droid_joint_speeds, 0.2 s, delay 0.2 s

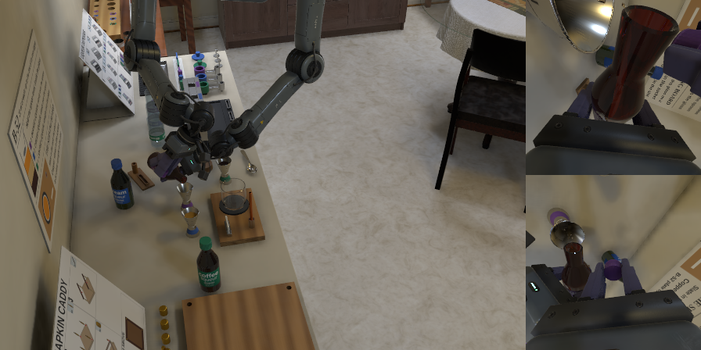R joints 27 3 -45 71 -65 -108 -144, 476 -109 153, 28 -55 -79, 85 -23 47, 31. L joints 8 3 -44 62 -26 6 -89, 402 -158 91, 36 -88 -32, 18 -27 94, 62. Torso joints 756. Base. Camera 1776 506 1251, -76 -18 -62, -22 98 -3

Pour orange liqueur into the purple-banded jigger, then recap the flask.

[0.00, 0.00, 0.00, 0.00, 0.00, 0.00, 0.00, 0.79, 0.00, 0.00, 0.02, 0.00, -0.04, 0.03, 0.05, 0.58, 0.000, 0.000, 0.000, 0.00]
